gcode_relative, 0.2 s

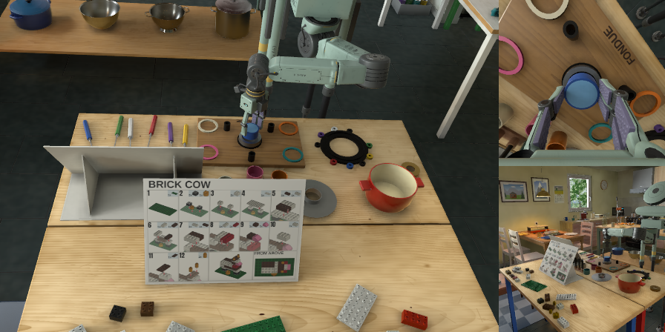R 528 -260 82, 0 0 -100, -68 73 0, 57. Base. Camera 1750 -464 1139, -69 12 -71, 8 99 9

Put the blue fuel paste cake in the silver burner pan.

G91 G1 X0.2 Y0.3 Z-5.5 A0.0 B0.0 C0.5 S54.1
